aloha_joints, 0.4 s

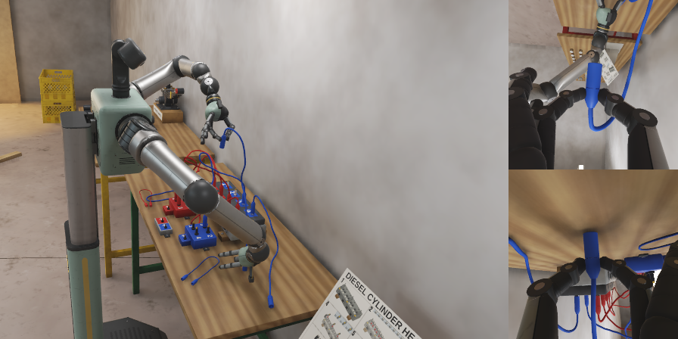R joints 59 72 -101 85 -26 37 -59, 461 -346 45, 16 72 -68, -97 22 1, 15, tips 0 -18 145, 23 98 134, 0 15 147, -23 100 132. L joints 115 21 -85 115 -42 14 24, 396 -191 513, 0 -75 -66, 100 1 0, 11, tips 0 14 144, 23 -77 145, 0 -15 146, -23 -77 145. Torso joints 884. Base. Camera -190 -1623 1026, 42 82 -38, 90 -42 9
[2.010, 0.365, -1.481, 2.005, -0.734, 0.249, 0.418, 0.09, 0.000, 0.014, 0.144, 0.023, -0.077, 0.145, 0.000, -0.015, 0.146, -0.023, -0.077, 0.145, 1.036, 1.254, -1.770, 1.482, -0.460, 0.642, -1.023, 0.12, 0.000, -0.018, 0.145, 0.023, 0.098, 0.134, 0.000, 0.015, 0.147, -0.023, 0.100, 0.132, 0.884, 0.000, 0.000, 0.000]

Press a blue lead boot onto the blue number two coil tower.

[2.010, 0.366, -1.481, 2.006, -0.733, 0.248, 0.417, 0.00, 0.000, -0.005, 0.136, 0.023, -0.078, 0.145, 0.000, 0.015, 0.129, -0.023, -0.077, 0.146, 1.036, 1.254, -1.770, 1.482, -0.460, 0.641, -1.023, 0.00, 0.000, 0.023, 0.116, 0.023, 0.093, 0.136, 0.000, -0.039, 0.097, -0.023, 0.093, 0.137, 0.884, 0.000, 0.000, 0.000]
